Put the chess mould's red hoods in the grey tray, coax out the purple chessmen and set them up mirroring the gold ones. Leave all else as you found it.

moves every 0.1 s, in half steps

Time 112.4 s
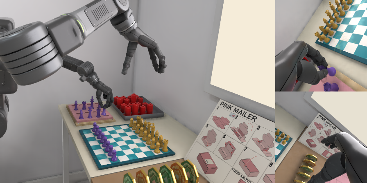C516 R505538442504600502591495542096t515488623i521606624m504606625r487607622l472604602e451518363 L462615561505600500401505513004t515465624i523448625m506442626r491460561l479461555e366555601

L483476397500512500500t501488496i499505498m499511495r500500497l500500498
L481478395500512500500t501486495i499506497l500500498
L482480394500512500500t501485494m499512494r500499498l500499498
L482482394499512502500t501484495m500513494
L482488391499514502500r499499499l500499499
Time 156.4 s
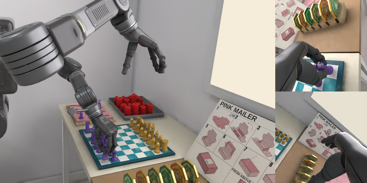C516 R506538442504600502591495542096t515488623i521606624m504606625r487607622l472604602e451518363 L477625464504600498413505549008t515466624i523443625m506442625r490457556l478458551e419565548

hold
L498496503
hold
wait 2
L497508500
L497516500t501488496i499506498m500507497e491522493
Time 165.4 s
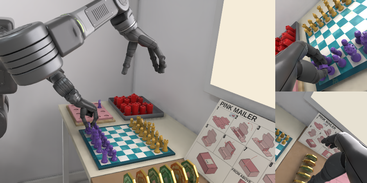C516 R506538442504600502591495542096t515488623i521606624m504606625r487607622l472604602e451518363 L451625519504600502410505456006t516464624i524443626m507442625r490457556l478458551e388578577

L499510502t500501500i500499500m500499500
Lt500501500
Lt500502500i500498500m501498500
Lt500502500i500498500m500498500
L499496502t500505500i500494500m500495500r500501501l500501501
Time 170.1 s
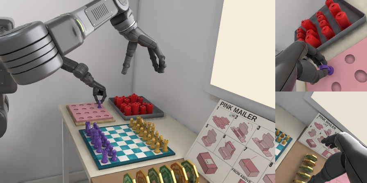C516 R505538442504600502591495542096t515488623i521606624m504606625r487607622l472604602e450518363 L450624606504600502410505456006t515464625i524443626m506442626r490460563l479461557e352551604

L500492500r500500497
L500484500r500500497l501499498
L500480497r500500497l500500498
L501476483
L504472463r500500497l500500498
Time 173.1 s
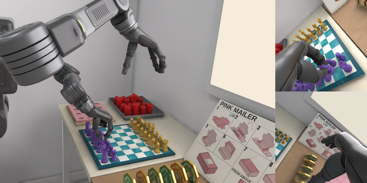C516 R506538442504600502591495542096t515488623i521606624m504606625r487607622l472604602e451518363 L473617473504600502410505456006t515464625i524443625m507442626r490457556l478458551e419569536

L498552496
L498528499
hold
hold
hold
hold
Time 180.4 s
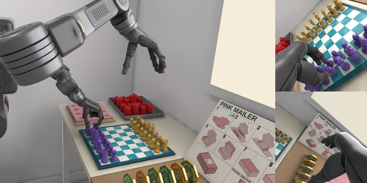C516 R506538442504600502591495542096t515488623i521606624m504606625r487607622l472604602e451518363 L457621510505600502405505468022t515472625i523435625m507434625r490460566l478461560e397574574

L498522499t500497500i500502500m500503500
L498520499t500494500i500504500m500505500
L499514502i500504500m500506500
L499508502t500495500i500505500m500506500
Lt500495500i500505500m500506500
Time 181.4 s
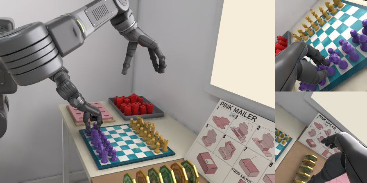C516 R506538442504600502591495542096t515488623i521606624m504606625r487607622l472604602e451518363 L457626510505600502405505468008t515466624i524444626m506442626r490460566l478461559e395576573

L497490500t502479492i498507496m499511495
L494486498t502481493i498508497r500500497l501499497
L488488496t501488496i499505498m500509496r500500497l501499497e507494501
L490492497r500500497e506494499
Lr500500497l500500498
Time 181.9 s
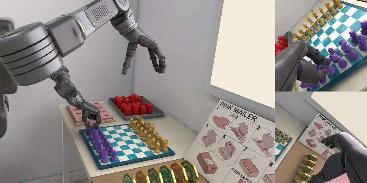C516 R506538442504600502591495542096t515488623i521606624m504606625r487607622l472604602e451518363 L455624509505600502405505468006t516463624i524444625m506441626r490460561l479460555e396575573

Lt500488496r500499497l500500498
hold
Lr500499498l500499498
L497504500
L497508500t500491498i499504499m500507497
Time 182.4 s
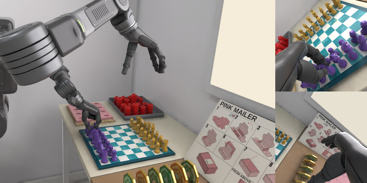C516 R506538442504600502591495542096t515488623i521606624m504606625r487607622l472604602e451518363 L455624509505600502405505468006t515463624i524444625m506441626r490459557l479459552e396575573

L497510500t500497499i500501500m500503499l500500501
L499506502t500501500i500499500m500499500r500500501l500501501
Li500499500m500499500
L498500503t500502500i500498500m500498500
Lt500502500i500497500m500497500
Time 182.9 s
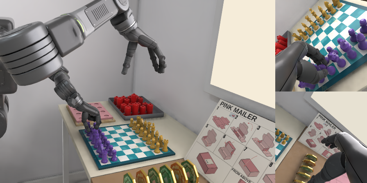C516 R505538442504600502591495542096t515488623i521606624m504606625r487607622l472604602e451518363 L455625509505600502405505468009t515465624i524443625m507440626r491459558l478460553e396576573

L498498503t500506500i500494500m500493500r500500501l501500501
L497482510t500508500i500490500m500493499r500500503l500500502
L495464519t500506500i500490500m500496499r500500504l500501505
L493452541i500496500r499500504
L490450561r499499503l501500504
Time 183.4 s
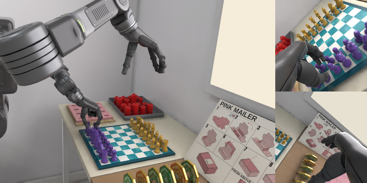C516 R506538442504600502591495542096t515488623i521606624m504606625r487607622l472604602e451518363 L454620513505600502405505468026t515473624i524431625m507433625r490459562l478461557e394573577

L485448580i500502500r500500502e463454565
L482450590t500503500i500498500m500497500r500500502e452448569
L482452596t500509500i500492500m500491500l500500501e441446568
L481456598t500514500i500486500m500486500r500501501e432448563
L481458597t500517500i500484500m500484500r500501501e427446557
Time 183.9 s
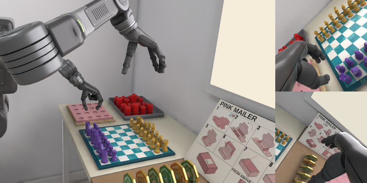C516 R506538442504600502591495542096t515488623i521606624m504606625r487607622l472604602e451518363 L450607536505600502405505468042t515482624i524424625m507424625r490459565l479461560e380560594

L481460598t500514500i500486500m500487500
L483458599
L482460596
L485466583
L489474565
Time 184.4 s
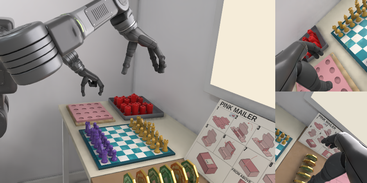C516 R505538442504600502591495542096t515488623i521606624m504606625r487607622l472604602e450518363 L446597561505600501405505468070t515496624i524411625m507411625r490460566l479461560e360548604

L493484538
hold
hold
hold
hold
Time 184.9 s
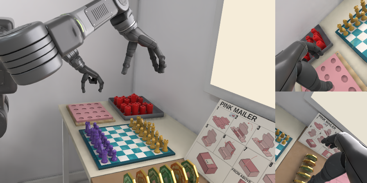C516 R505538442504600502591495542096t515488623i521606624m504606625r487607622l472604602e450518363 L445595565505600502405505468070t515496624i524411625m507411625r490460566l479461560e356545605

hold
hold
hold
hold
hold
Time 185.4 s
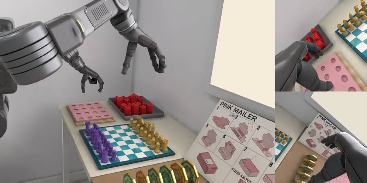C516 R505538442504600502591495542096t515488623i521606624m504606625r487607622l472604602e450518363 L445595565505600502405505468070t515496624i524411625m507411625r490460566l479461560e356545605

hold
hold
hold
hold
hold
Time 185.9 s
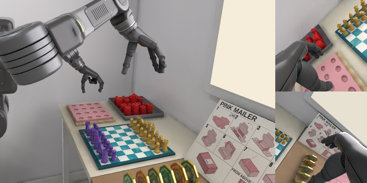C516 R505538442504600502591495542096t515488623i521606624m504606625r487607622l472604602e450518363 L445595565505600502405505468070t515496624i524411625m507411625r490460566l479461560e356545605

done
